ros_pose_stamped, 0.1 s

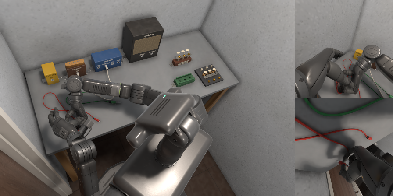R 422 34 855, -21 92 -34, -52 -40 -75, 0, tips 18 36 107, 20 55 109, 7 45 62, -10 43 56, -22 42 51. L 424 15 976, 48 -63 -60, -87 -44 -23, 96, tips 15 12 123, 21 -106 124, 4 -106 125, -13 -107 122, -28 -104 102. Base. Camera 13 231 1854, 20 -50 -85, -79 -59 16
right_pose: {position: {x: 0.4225, y: 0.0339, z: 0.8553}, orientation: {x: -0.802, y: 0.170, z: 0.238, w: 0.521}}
right_gripper: {position: 0.0000}
right_thumb: {thumb_x: 0.0176, thumb_y: 0.0356, thumb_z: 0.1066}
right_index: {index_x: 0.0203, index_y: 0.0546, index_z: 0.1087}
right_middle: {middle_x: 0.0068, middle_y: 0.0451, middle_z: 0.0624}
right_ring: {ring_x: -0.0103, ring_y: 0.0432, ring_z: 0.0559}
right_little: {little_x: -0.0220, little_y: 0.0419, little_z: 0.0509}
left_pose: {position: {x: 0.4237, y: 0.0151, z: 0.9762}, orientation: {x: 0.736, y: -0.510, z: 0.423, w: 0.136}}
left_gripper: {position: 0.0960}
left_thumb: {thumb_x: 0.0151, thumb_y: 0.0120, thumb_z: 0.1231}
left_index: {index_x: 0.0211, index_y: -0.1057, index_z: 0.1242}
left_middle: {middle_x: 0.0040, middle_y: -0.1062, middle_z: 0.1253}
left_ring: {ring_x: -0.0125, ring_y: -0.1068, ring_z: 0.1216}
left_little: {little_x: -0.0282, little_y: -0.1044, little_z: 0.1022}
base: {forward: 0.0000, left: 0.0000, turn_left: 0.000}

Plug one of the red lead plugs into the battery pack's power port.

right_pose: {position: {x: 0.4168, y: 0.0363, z: 0.8557}, orientation: {x: -0.797, y: 0.167, z: 0.246, w: 0.525}}
right_thumb: {thumb_x: 0.0187, thumb_y: 0.0434, thumb_z: 0.1028}
right_index: {index_x: 0.0206, index_y: 0.0467, index_z: 0.1042}
right_ring: {ring_x: -0.0106, ring_y: 0.0428, ring_z: 0.0553}
right_little: {little_x: -0.0214, little_y: 0.0411, little_z: 0.0510}
left_pose: {position: {x: 0.4238, y: 0.0150, z: 0.9762}, orientation: {x: 0.736, y: -0.510, z: 0.423, w: 0.136}}
base: {forward: 0.0001, left: 0.0000, turn_left: 0.000}
